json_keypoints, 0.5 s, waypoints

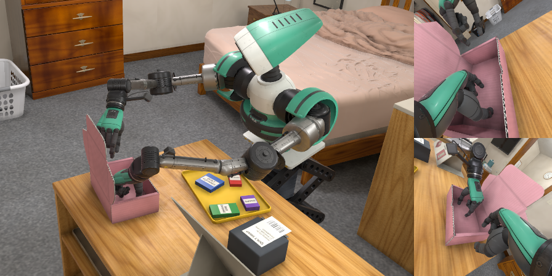R 670 -82 920, 14 18 -97, 62 75 23, 26, tips 15 20 125, 15 77 125, 6 44 73, -10 41 63, -22 40 57. L 696 69 837, -2 -1 -100, -29 96 -1, 35, tips 15 -12 124, 15 -81 126, 6 -43 74, -10 -40 66, -22 -40 59. Base. Camera 1216 1120 1717, -53 -69 -49, -82 57 7
{"right": {"points": [653.6, -104.1, 1036.4, 655.5, -99.2, 914.4, 684.0, -65.0, 924.8], "thumb": [14.6, 19.7, 124.6], "index": [15.1, 77.2, 125.1], "middle": [6.2, 43.7, 73.1], "ring": [-9.9, 40.9, 63.3], "little": [-22.0, 40.1, 57.2]}, "left": {"points": [698.2, 70.4, 957.4, 687.9, 95.1, 837.2, 704.0, 42.1, 837.7], "thumb": [15.0, -11.9, 124.5], "index": [15.5, -81.3, 125.9], "middle": [6.4, -43.3, 74.0], "ring": [-9.8, -40.2, 65.9], "little": [-21.5, -39.5, 59.2]}, "base": [0.0, 0.0, 0.000]}

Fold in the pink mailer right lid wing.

{"right": {"points": [657.2, -162.9, 1046.4, 653.5, -138.4, 926.9, 691.5, -118.2, 938.1], "thumb": [14.7, 19.6, 124.7], "index": [15.1, 74.6, 125.3], "middle": [6.2, 43.6, 74.4], "ring": [-9.9, 40.0, 65.9], "little": [-20.9, 39.9, 59.1]}, "left": {"points": [700.4, 74.6, 937.2, 687.4, 103.1, 817.1, 706.1, 42.5, 817.5], "thumb": [17.1, -5.1, 124.7], "index": [14.4, -83.2, 124.9], "middle": [6.4, -43.3, 73.9], "ring": [-9.9, -40.2, 65.8], "little": [-21.2, -39.5, 58.8]}}
